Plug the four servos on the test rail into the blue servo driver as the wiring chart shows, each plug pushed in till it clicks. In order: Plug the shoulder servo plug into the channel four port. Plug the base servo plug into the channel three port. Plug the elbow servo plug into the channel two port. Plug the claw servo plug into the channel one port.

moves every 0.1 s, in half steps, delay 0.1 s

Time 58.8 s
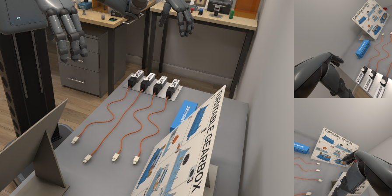C533 R460559392499600501571501429096t517487622i529606624m506607625r482607621e361543398 L533579502501600500429500570096t517513622i529394623m506393625r482393621e488587586

hold
B505500500
B515500500
B524500500
B523500500
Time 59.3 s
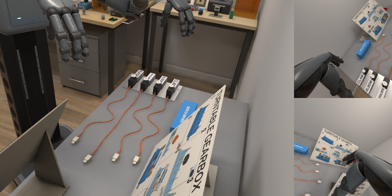C533 R465558387500600500571501429096t517487622i529606624m506607625r482607621e364543394 L538579498501600500429501570096t517513622i529394623m506393625r482393621e492587582

hold
hold
hold
hold
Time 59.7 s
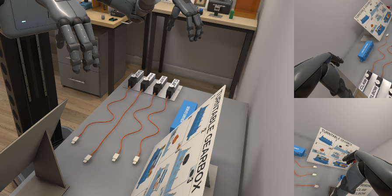C533 R466559386499600501571501429096t517487622i529606623m506607625r482607621e367543392 L539579496501600500429500570096t517513622i529394623m506393625r482393621e495587579

hold
hold
hold
hold
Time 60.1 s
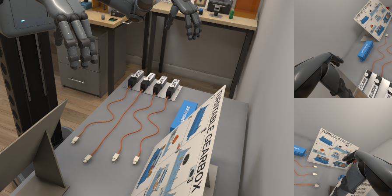C533 R467559386499600501571501429096t517487622i529606623m506607625r482607621e367543392 L539579496501600501429500570096t517513622i529394623m506393625r482393621e494587580

hold
Rm500499500
Rm500485500r501492501
Rm500453486r503463497
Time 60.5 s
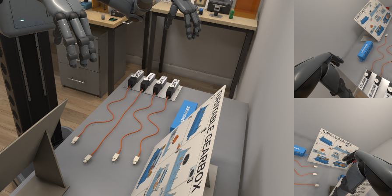C533 R466559386499600501571501429096t517487622i529606623m506602625r482605621e367543392 L539579496501600500429500570096t517513622i529394623m506393625r482393621e494587580

Ri500499500m500446466r505438472
Rm500460455r504448451
Rm500483466r501475457
Rm500495484r500495477
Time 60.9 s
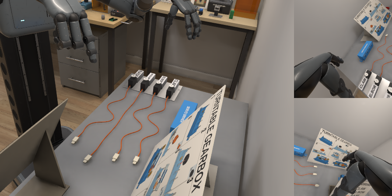C533 R466559386499600500571501429071t517487622i529605624m506545580r487540577e367543392 L539579497501600500429500570096t517513622i529394623m506393625r482393621e494587580

hold
Rr500500495
R500502500499500501500t500505502i499490502r500501496
R501504501493500504500t500511502i498484500
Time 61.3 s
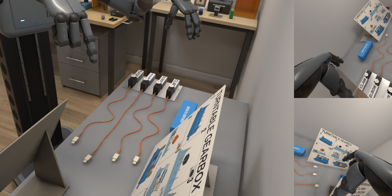C533 R466559386499600500571501429068t517488622i529602624m506544575r487540568e367543392 L539579496501600500429500570096t517513622i529394623m506393625r482393621e494587580

R504508502486498508500t500511501i499485497
R507514502478496512500t500510500i499489491
R510522502473496515500t500509495i499489485
R511530503470496515500t500512488i499489488
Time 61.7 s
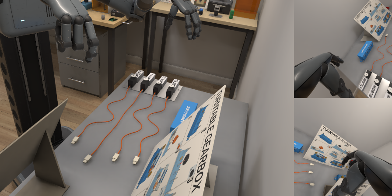C533 R467562386491598485573496431043t517503623i527581615m506544575r487540567e370542392 L539579496501600500429500570096t517513622i529394623m506393625r482393621e494587580

R511548503470496515500t500512485i499489494
R510570502470496515500t500510489i499490499
R508588500473496515500t500510495i499495500
R507594502477496513500t500510499i500495500
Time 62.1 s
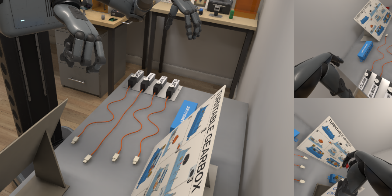C533 R469576385481591463576490435022t517518608i526569609m506544575r487540567e374544393 L539579496501600500429500570096t517513622i529394623m506393625r482393621e494587580

R506596500480498511500t500504499
R506594500483498508500t500502500i500498500e514538500
R504592502484498507500t500501500e518544505
R504592502487498507500t500503500
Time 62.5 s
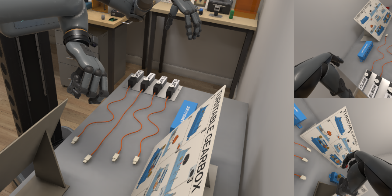C533 R470599385475583450578486438015t517524608i526566609m506544575r487540567e378552393 L539579496501600500429500570096t517513622i529394623m506393625r482393621e494587580

R504590502487498507500t500501499i500498499m500500499e521522505
R503584503487498507500t501504498i500495498m500500497r500500498e528508507
R501564501489498505500t500502500i500501500m500500499r500499500e528498507
R501540501i500502501m500500501r500500501e521492505
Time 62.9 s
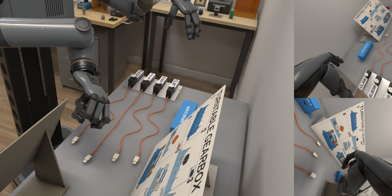C533 R471614385472577443579485441010t518527607i525563608m506544573r487540566e384554395 L539579496501600500429500570096t517513622i529394623m506393625r482393621e494587580

R500520500497498500500r500500501e511494503
hold
R499502499500500500500
R500500500
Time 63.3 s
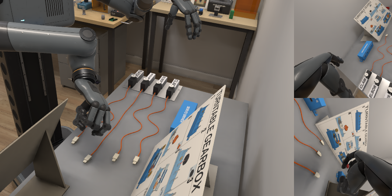C533 R471617385472577442579484441011t517527608i526566609m506544575r487540567e385554395 L539579496501600500429500570096t517513622i529394623m506393625r482393621e494587580

hold
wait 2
R499518501
R499536501e511502503
R499552501e518498505
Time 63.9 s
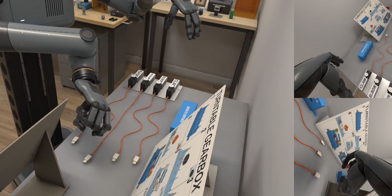C533 R470619385472577442579484441011t517527608i526566609m506544575r487540567e386554395 L539579496501600500429500570096t517513622i529394623m506393625r482393621e494587580

R500558500e527494508
R499558501501498501500e520502506
R499548501e517504506
R497534503e513502505
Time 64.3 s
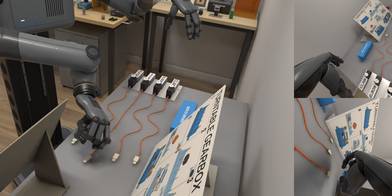C533 R470631385472577442580485442011t517527608i526566609m506544575r487540567e391554397 L539579496501600500429500570096t517513622i529394623m506393625r482393621e494587580

R499514501e513496505
R501506501e508496503
hold
hold
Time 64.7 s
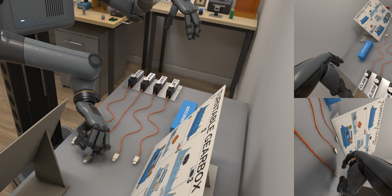C533 R470635386472577442580485442011t517527608i526566609m506544575r487540567e393554397 L539579496501600500429500570096t517513622i529394623m506393625r482393621e494587580

hold
hold
R499500499
R497506497
R497510497
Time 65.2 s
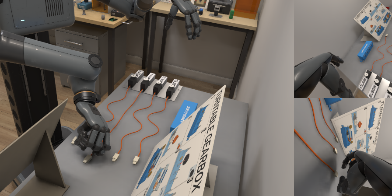C533 R470635385472577442580485442011t517527608i526566609m506544575r487540567e393554397 L539579496501600500429500570096t517513622i529394623m506393625r482393621e494587580

R499510496499500499500e504500502
R499510496e507492502
R499510499e507492502
R500510500e508496503
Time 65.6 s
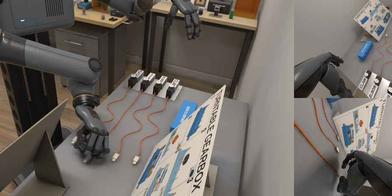C533 R470638385473576442580484442011t517527608i526566609m506544575r487540567e394553398 L539579496501600500429500570096t517513622i529394623m506393625r482393621e494587580

R500510500e504500502
R501510501e504502502
R500510500
R500506500
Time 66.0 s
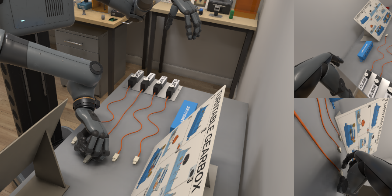C533 R470640385473576442580484442011t517527608i526566609m506544575r487540567e395554398 L539579496501600500429500570096t517513622i529394623m506393625r482393621e495587580

R500506500e504496502
R500506500e508492503
R500506500e508492503
R499508501e508494503
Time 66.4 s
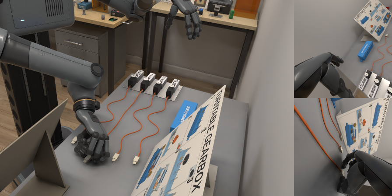C533 R470641385473576441580484442011t517527607i526566609m506544575r487540567e397553399 L539579496501600500429500570096t517513622i529394623m506393625r482393621e494587580

R500500500t501499500e500500500
Re496504498
hold
hold
